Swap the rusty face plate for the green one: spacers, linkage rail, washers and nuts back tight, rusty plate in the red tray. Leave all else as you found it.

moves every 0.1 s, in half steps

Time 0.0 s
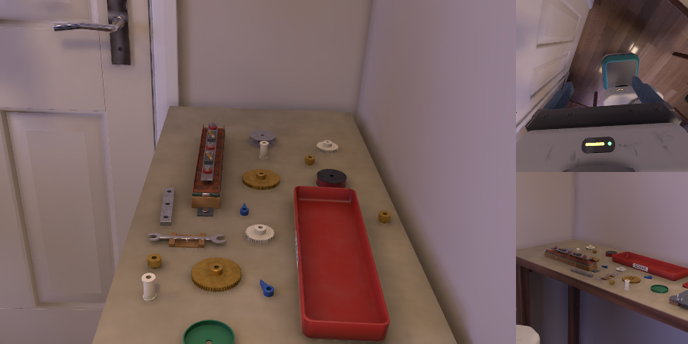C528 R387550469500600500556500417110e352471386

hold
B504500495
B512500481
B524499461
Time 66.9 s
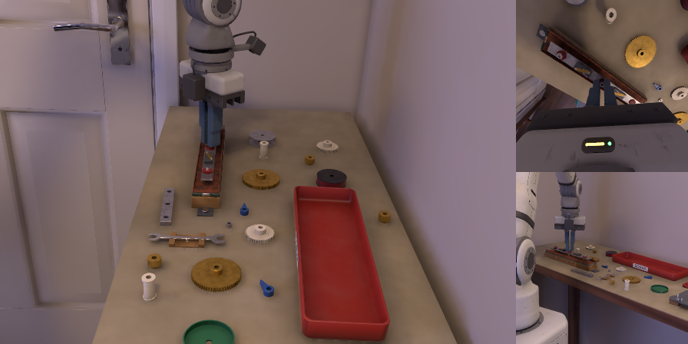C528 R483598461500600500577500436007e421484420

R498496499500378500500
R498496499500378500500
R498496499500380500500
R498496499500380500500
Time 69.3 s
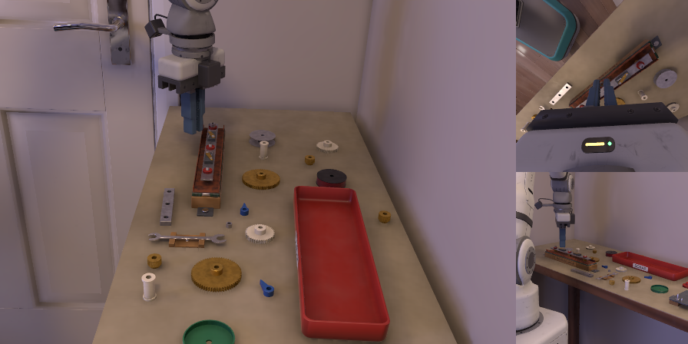C528 R475594463500600500564500577007e414481419

R471506508499606502500
R477512507499604502500
R481518504500606500500
R486524503500606500500
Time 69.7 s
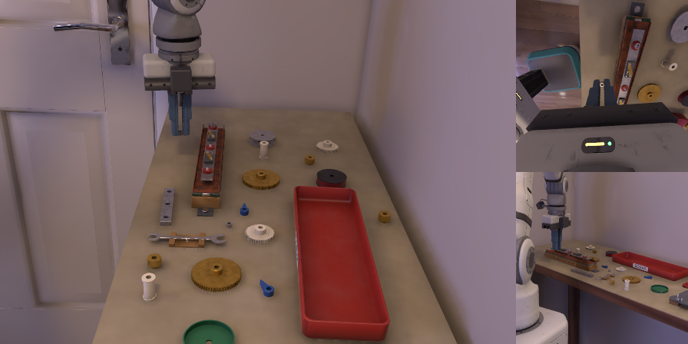C528 R470595464500600500598500521007e412480419

R491528504502606501500
R496532502502604501500
R498534499500604500500
R500534500500596500500
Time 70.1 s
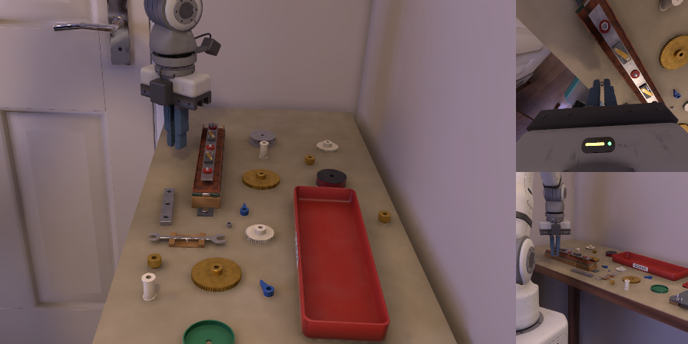C528 R468602464500600500580500440007e415482422

R500532500500582500500
R500530500500558500500
R500526500500534500500
R500516500500514500500
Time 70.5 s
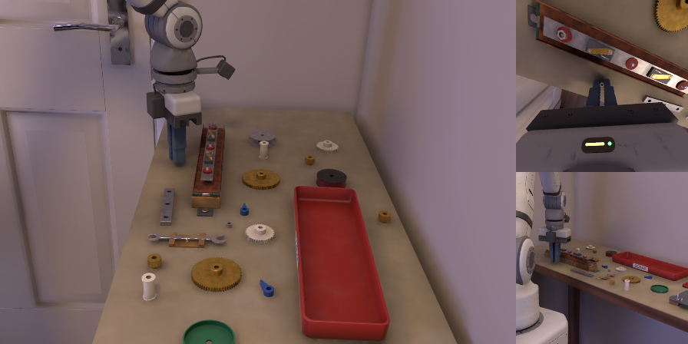C528 R468608465500600500548500412007e418484424

hold
R498500499
hold
R500500500500500500510
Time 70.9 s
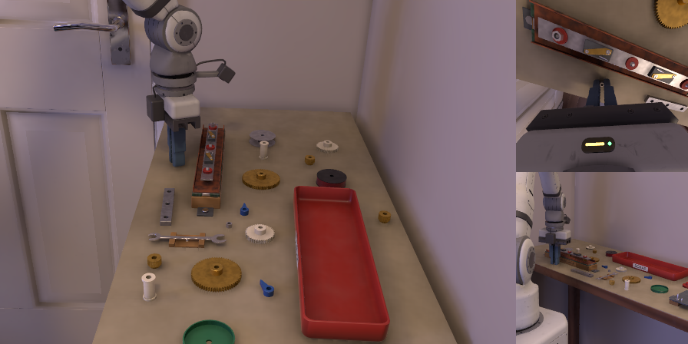C528 R468610465500600500545500411007e418484425

R500500500500500500509
hold
hold
R500496500
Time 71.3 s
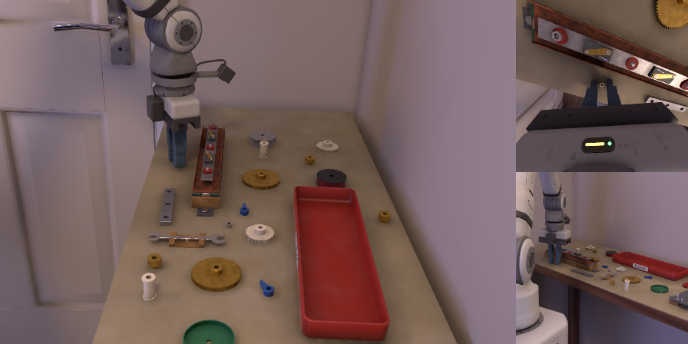C528 R468610465500600500545500411016e418484425

R500486500500504500500
R500476500500514500500
R500466500500538500500
R500458500502564501500
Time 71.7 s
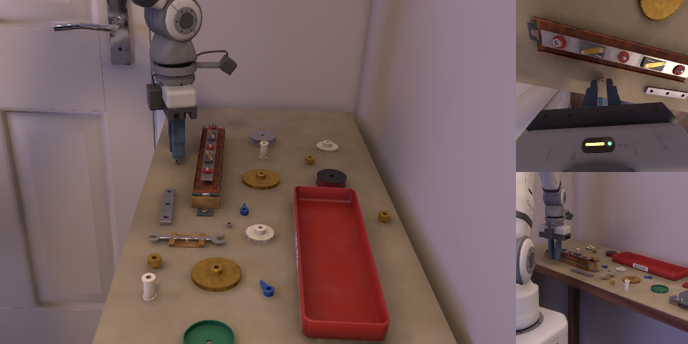C528 R468604465500600500527500404016e416483423

R502454501502586501500
R504452505500598500500
R510460511499602502500
R514470519499602502500
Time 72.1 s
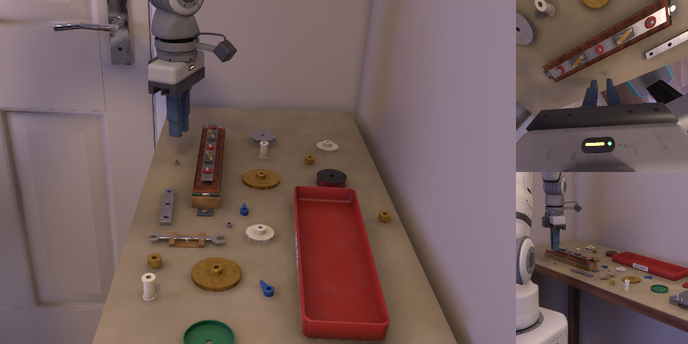C528 R470595466500600500459500409016e413480420

R522482528500604500500
R529490537500604500500
R533496542500604500500
R534500543500604500500
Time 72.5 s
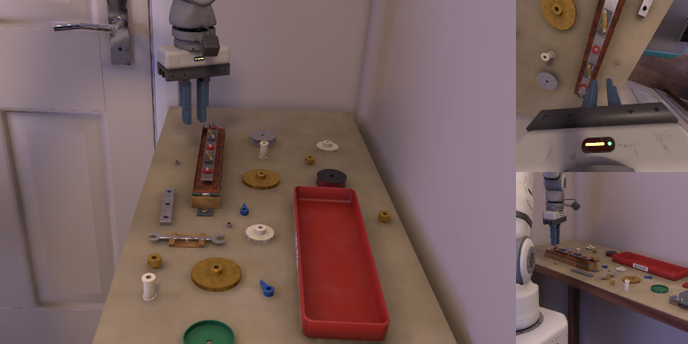C528 R476593474500600500408500462016e416483424

R534502543500602500500
R532502539502600501500
R524510529502590501500
R514518519500574500500
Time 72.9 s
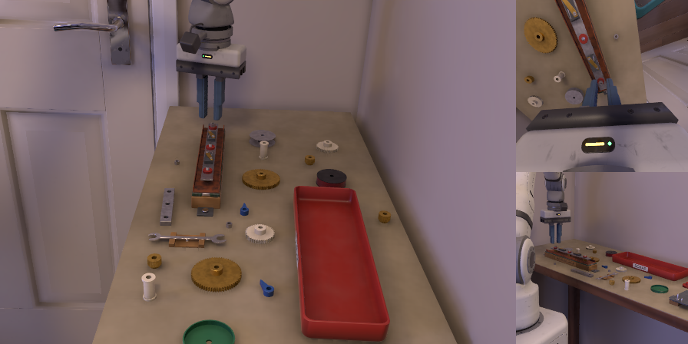C528 R482595481499600500404499528016e422488429

R506522509499546497500
R503522502501522498500
R500514500
R498506499
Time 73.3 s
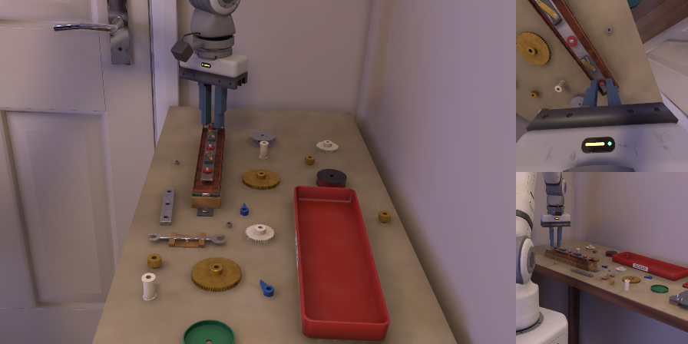C528 R482599482500600501410500543016e424489431

hold
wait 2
R500500500500500500484
hold
hold
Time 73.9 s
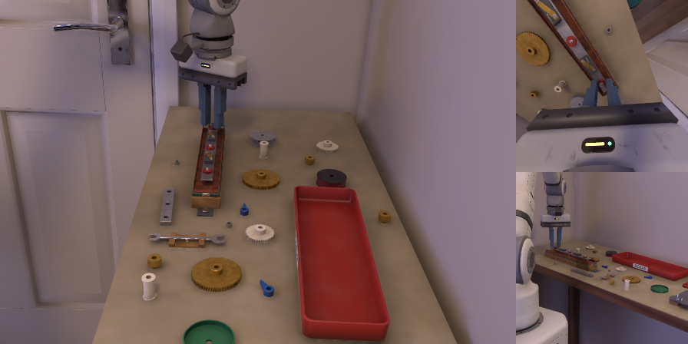C528 R482599482500600501410500543013e424489431

hold
hold
hold
R500500500500492500500
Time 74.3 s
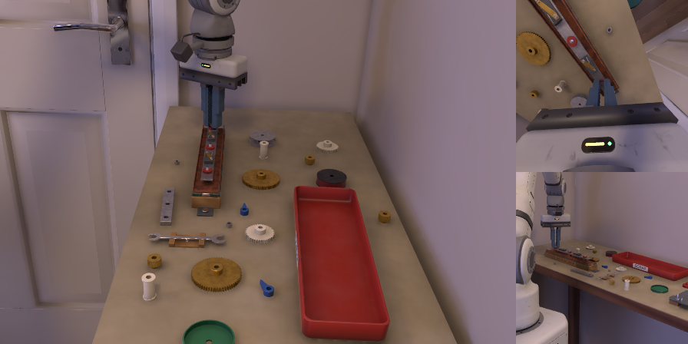C528 R482599482500600500410500543007e424489431

R500500500500452500500
R500500500500408500500
R498500499500384500500
R497500501500380500500
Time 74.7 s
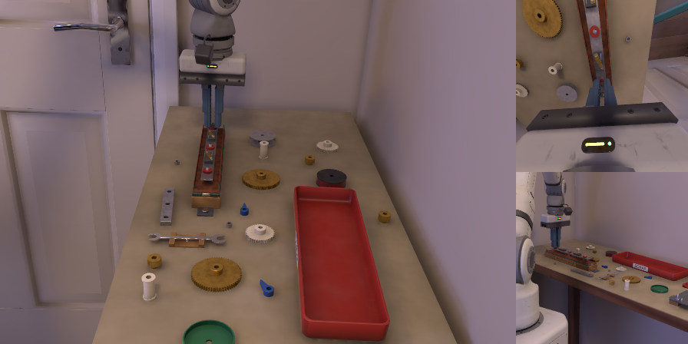C528 R482599482500600500401500489007e424489431

R497500501500380500500
R497500501500380500500
R497500501500380500500
R497500501500380500500
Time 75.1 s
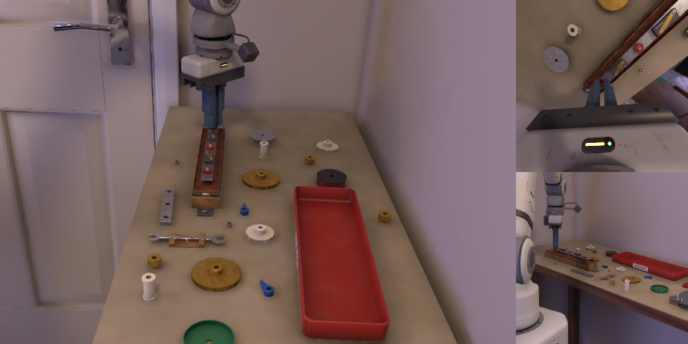C528 R482599482500600500444500417007e424489431

R497500501500380500500
R497500501500380500500
R497500498500380500500
R497500498500382500500
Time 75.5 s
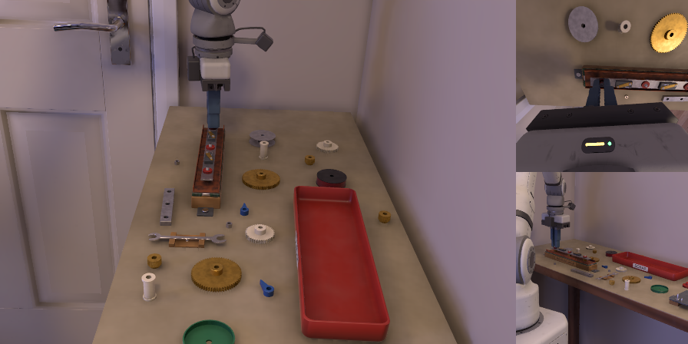C528 R482599482500600501527500404007e424489431

R497500498498382499500
R497500498498380499500
R497500498497380501500
R497500498499380502500
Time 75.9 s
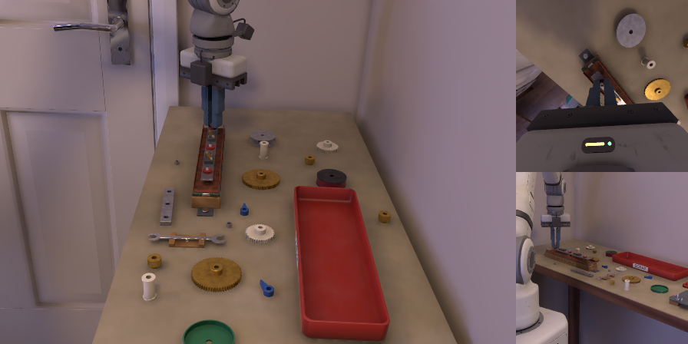C528 R482599482500600500591500458007e424489431

R497500498499380502500
R497500498500380500500
R498500499500380500500
R498500499498380499500
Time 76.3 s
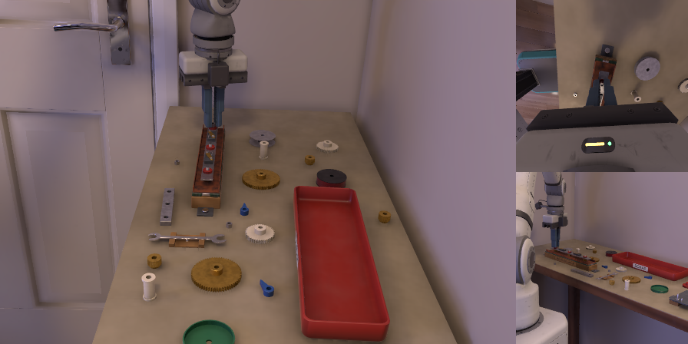C528 R482599482500600500591500542007e424489431

R498500499498380499500
R498500499500380500500
R498500499500380500500
R498500499500380500500
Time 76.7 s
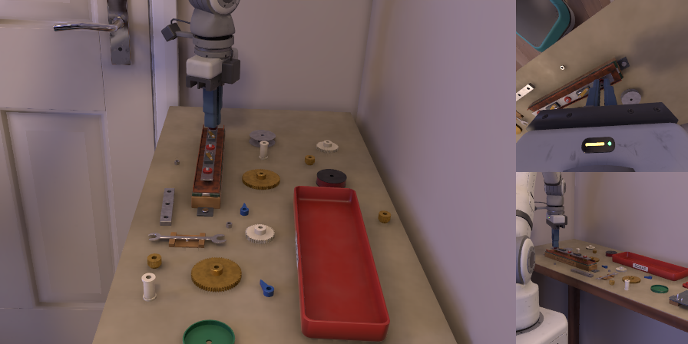C528 R482598482500600500537500593007e424489431

R498500499500380500500
R498500499500388500500
R498500499500428500500
hold
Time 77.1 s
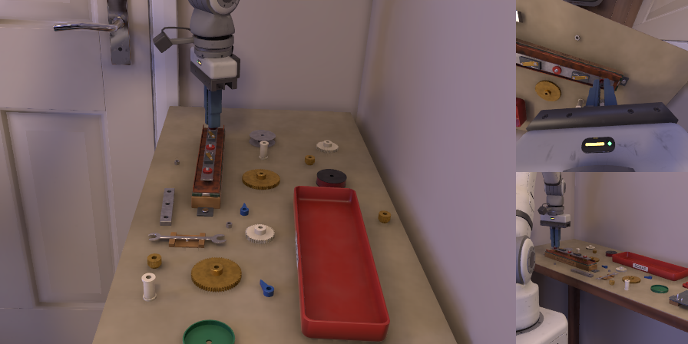C528 R482598482500600500456500590007e424489431

hold
hold
R500500500500506500510
R500500500500516500506
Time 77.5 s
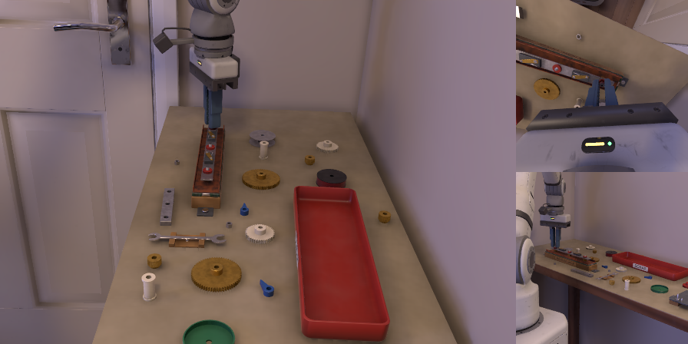C528 R482599482500600500456500590014e424489431

R500500500500538500500
R500500500500564500500
R500500500500592500500
R500498500502612501500
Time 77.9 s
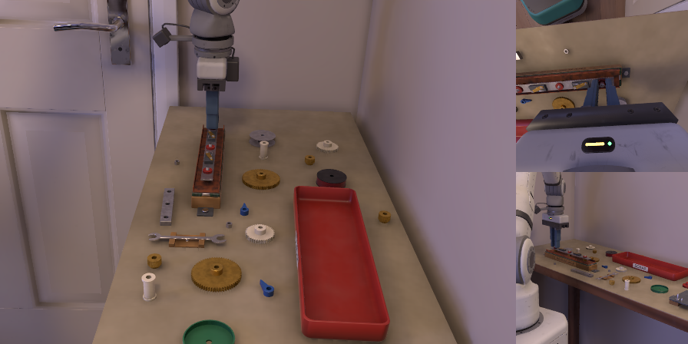C528 R482599482500600500507500600013e424489431

R500498500502620501500
R500500500500622500500
R500500500499624502500
R500500500499624502500
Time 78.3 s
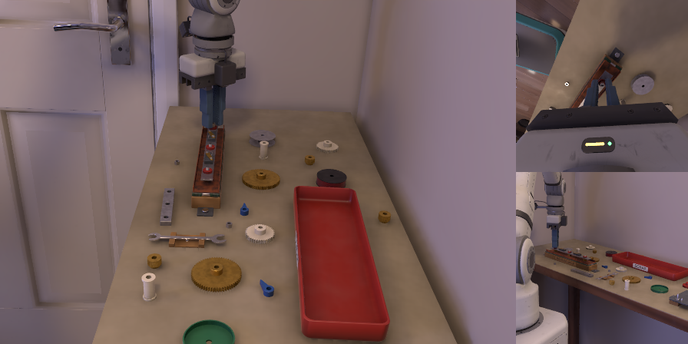C528 R482599482500600500582500557013e424489431

R500500500500624500500
R498500499500624500500
R498498499500624500500
R500498500500624500500
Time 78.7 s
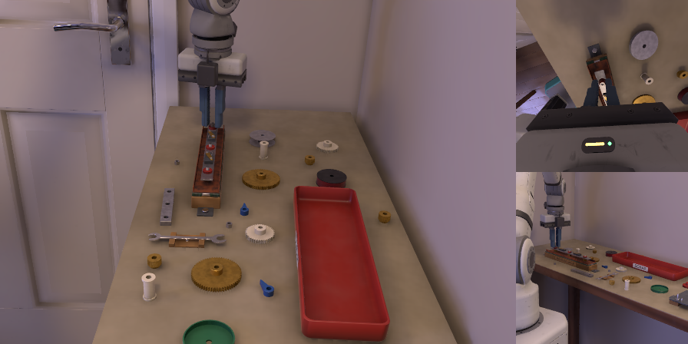C528 R482598482500600500596500472013e424489431

R500500500500624500500
R500500500500624500500
R500500500500624500500
R500500500502624501500
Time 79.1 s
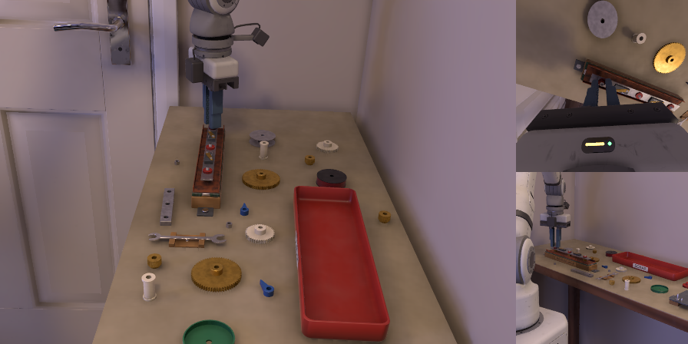C528 R482599482500600500538500408013e424489431

R500500500502624501500
R500500500499624502500
R500500500499624502500
R500500500500624500500
